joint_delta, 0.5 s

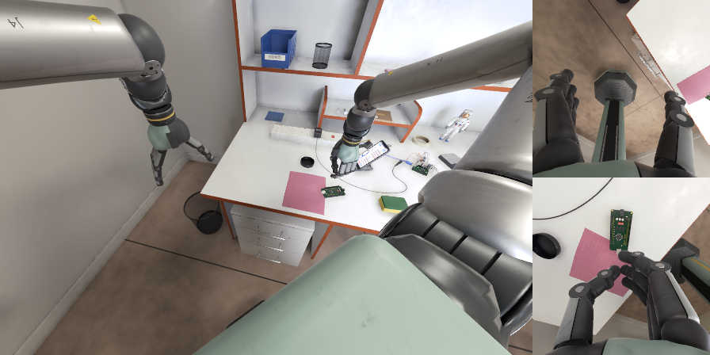R joints -12 124 -16 112 -50 19 -50, 390 -532 148, 0 -1 -100, -98 21 -1, 0, tips 0 -10 145, 23 5 147, 0 7 147, -23 6 147. L joints 127 -3 -119 76 -69 43 -103, 560 -34 291, 0 0 -100, 0 -100 0, 126, tips 0 76 145, 23 -74 147, 0 -74 147, -23 -74 147. Torso joints 675. Base. Camera 123 -42 650, 57 -35 -74, -52 -85 0

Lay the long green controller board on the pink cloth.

R496484486481504492511522t500488500i500515500m500513500r500514500 L500499500499500500500500 B500500500
